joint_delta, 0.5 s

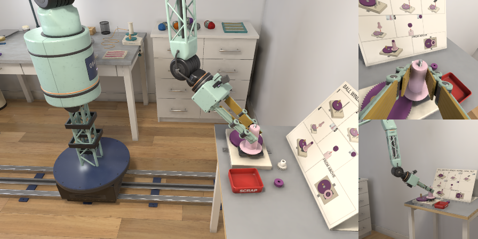R joints 30 62 113 0 -51 0, 867 -480 900, 72 -41 -55, -50 -87 0, 38. Torso joints 255. Camera 646 -1202 1457, -4 82 -58, 100 5 0

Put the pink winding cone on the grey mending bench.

R501486505499509500462
